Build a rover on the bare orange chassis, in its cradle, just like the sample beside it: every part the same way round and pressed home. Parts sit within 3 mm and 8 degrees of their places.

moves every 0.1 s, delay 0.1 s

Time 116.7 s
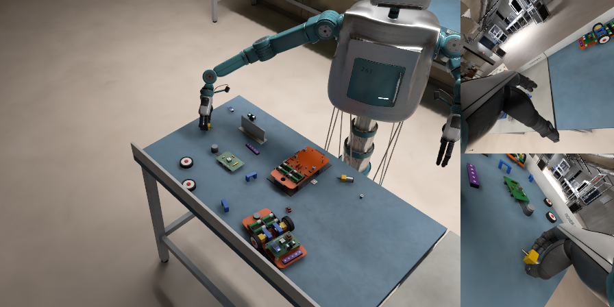C544 R474842651499600497471497404034t515523624i524572625m506572626e541766694 L681765525500600500538500592096t515512623i521394624m504394625e738768569

Rm500494500
Rt500503500i500495500m500495500
Rt500505500i500495500m500495500
Ri500495500m500494500
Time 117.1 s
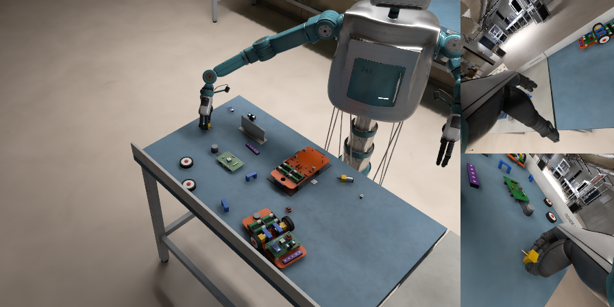C544 R474842651499600497471497404023t516527624i524565625m506565626e541766694 L681766525500600500538500592096t515512623i521394624m504394625e738768569

Rt500501500i500499500m500499500
Rt501512496i499495498m500494497
Rt502524491i498490496m499489494
Rt503532487i497485495m499485493
R500496500t503530488i498485495
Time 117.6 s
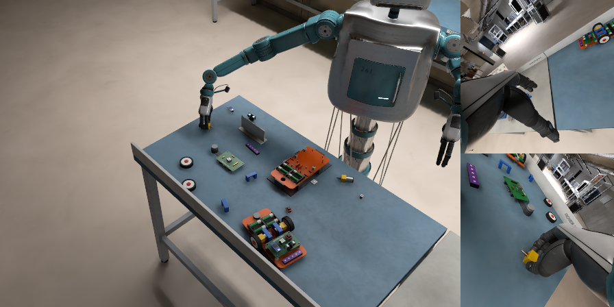C544 R474842652499600497471497404019t516529624i524563625m507563625e541766694 L681766525500600500538500592096t515512623i521394624m504394625e738768569

R500488500t503530488i498484495m499485493
R505481495500501500500
R516478487e503481531
R529479478500502500500e502475534
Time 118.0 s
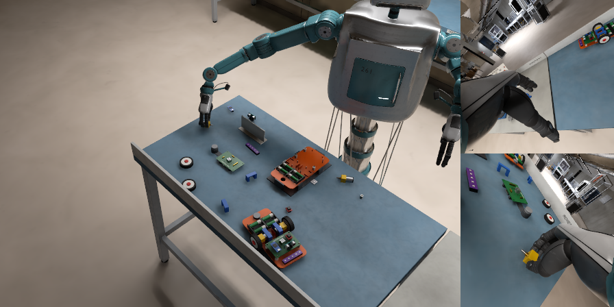C544 R474838651499600497470497405018t516530624i524563625m506562625e541764699 L681766525500600500538500592096t515512623i521394624m504394625e738768569

R539484471500503500500e500472528
R544488467499503500500e497471518
R545491466499503499500
R546494466499503499500e491475499
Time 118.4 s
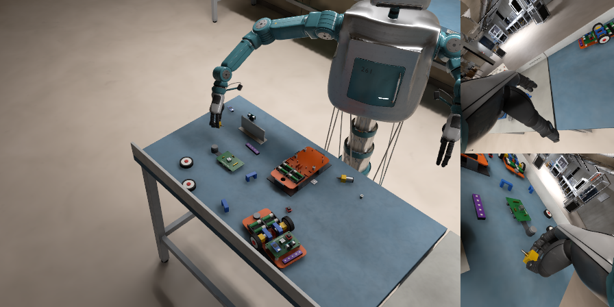C544 R489830640498600498467498406018t516530624i524563625m506562625e540752710 L681765525500600500538500592096t515512623i521394624m504394625e738768569

R546496466499503499500e499497500
R545495466499504499500e508522501
R544494467499505499500
R544495467500505499500
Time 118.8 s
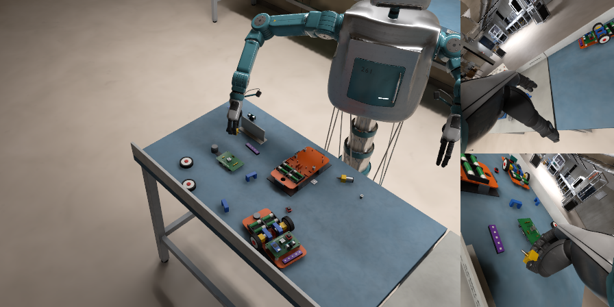C544 R509828625499600498462497407018t516530624i524563625m506562625e540750710 L681766525500600500538500592096t515512623i521394624m504394625e738768569

R544495466500506500500
R544495465499506500500
R544495466499506500500
R544495466500506500500
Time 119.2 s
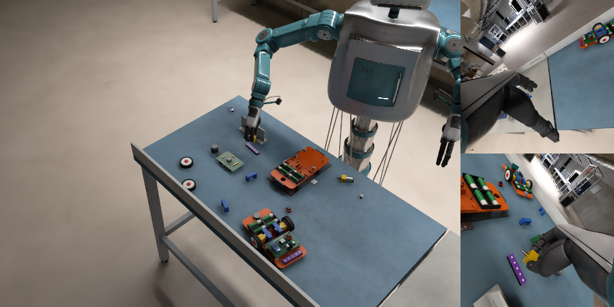C544 R528826611499600497455497411018t516530624i524563625m506562625e546767705 L681766525500600500538500592096t515512623i521394624m504394625e738768569

R544495466500507500500
R545495466500507500500
R545495466500507500500
R545495466500507500500
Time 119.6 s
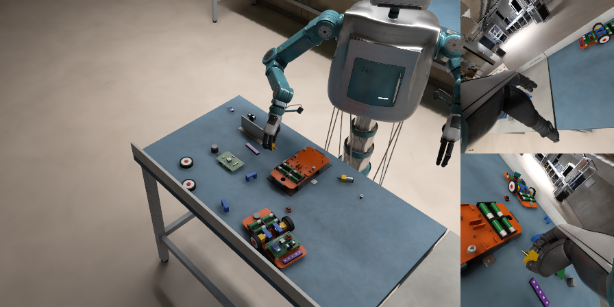C544 R547824596499600497446497416018t516530624i524563625m506562625e554783691 L681766525500600500538500592096t515512623i521394624m504394625e738768569

R545495466500508500500
R545497467500509500500
R544499467500509500500
R540503470500508500500
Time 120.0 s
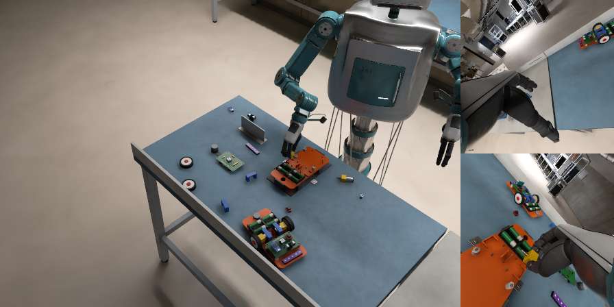C544 R566822581498600498436497424018t516530624i524563625m506562625e568794671 L681766525500600500538500592096t515512623i521394624m504394625e738768569

R533509475500507500500e526505470
R523512483500505500500
R512513492499503500500
R504511497
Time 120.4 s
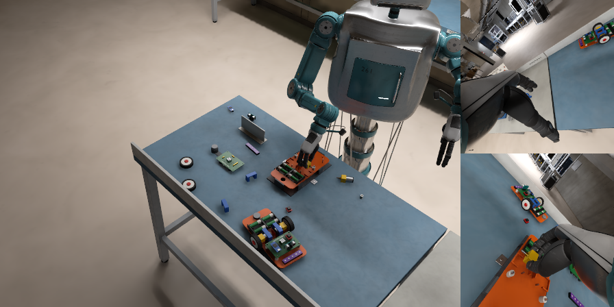C544 R580825571498600498428497431018t516530624i524563625m506562625e579797657 L681766525500600500538500592096t515512623i521394624m504394625e738768569

hold
hold
hold
R500502499506501500500
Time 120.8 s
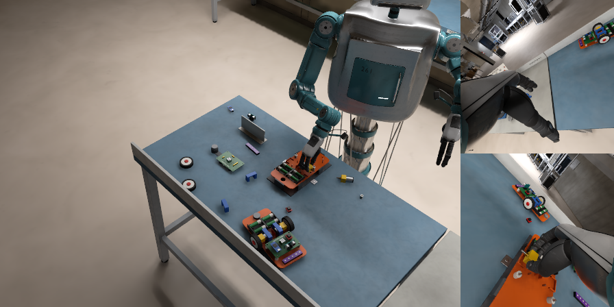C544 R581828570498600497427497432018t516530624i524563625m506562625e581798657 L681766525500600500538500592096t515512623i521394624m504394625e738768569

R500504497512501500500
R500504496514501501500
R500504496513501501500
R501505498508501500500
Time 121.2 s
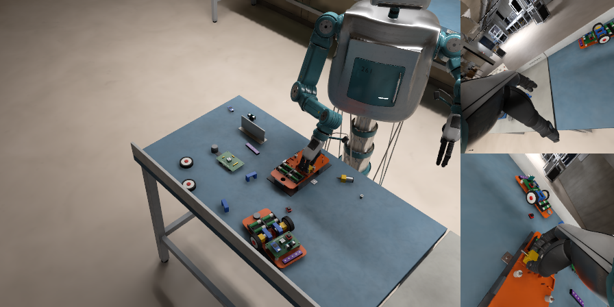C544 R581829569497599511426505433018t516530624i524563625m506562625e582796650 L681766525500600500538500592096t515512623i521394624m504394625e738768569

R500506499
R500504498
R499502496499500500500
R499502498494499499500
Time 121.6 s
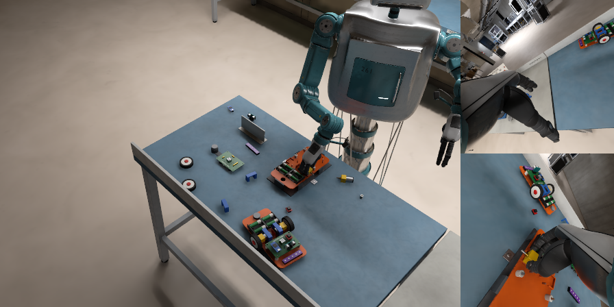C544 R581831569497598518426510434018t516530624i524563625m506562625e584795646 L681765525500600500538500592096t515512623i521394624m504394625e738768569

R499503502489499499500e489505520
R500503505486499498500
R500503505486500498500
R500503504491500499500
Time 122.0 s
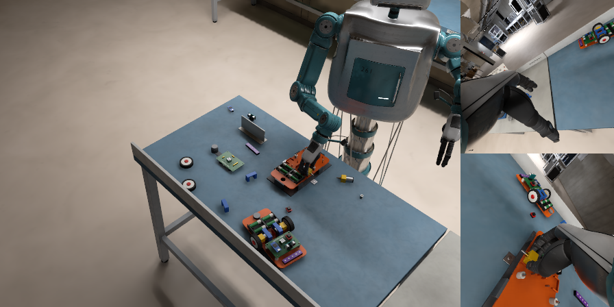C544 R581833569499600505426503432018t515530624i524562625m506562625e580797653 L681766526500600500538500592096t515512623i521394624m504394625e738768569

R500503503
hold
hold
Rt501516495i499492497m500493497
